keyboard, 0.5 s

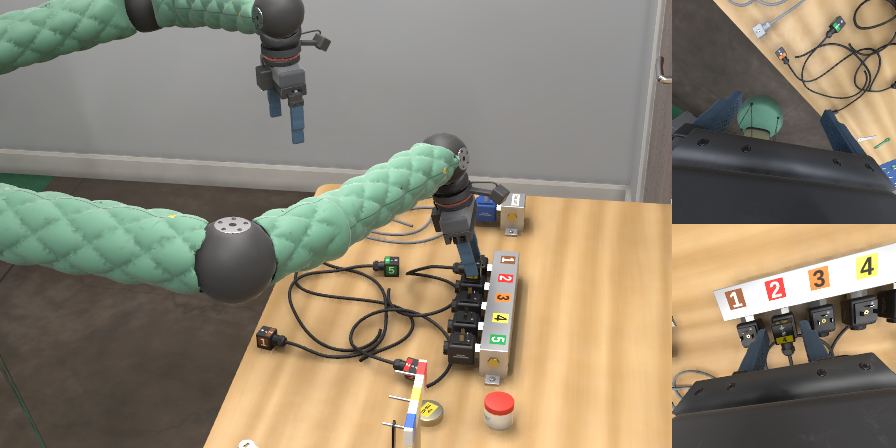R 194 1061 1617, 25 97 -5, -20 0 -98, 44. L -127 854 1775, 0 100 0, 37 0 -93, 110. Camera 1148, -2 52 86, 100 4 0

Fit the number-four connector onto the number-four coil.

R> d1 f11
